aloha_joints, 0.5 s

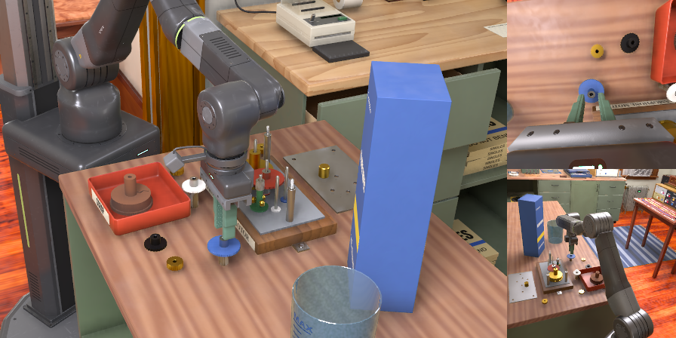R joints 15 53 49 0 78 -78, 676 -230 79, 0 0 -100, -89 45 0, 25. Torso joints 522. Base. Camera 1363 -1047 850, -52 68 -52, 78 63 3
[0.259, 0.919, 0.864, 0.004, 1.361, -1.364, 0.23, 0.522, 0.000, 0.000, 0.000]

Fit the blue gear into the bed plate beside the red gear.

[0.257, 0.927, 0.879, 0.003, 1.335, -1.361, 0.23, 0.522, 0.000, 0.000, 0.000]
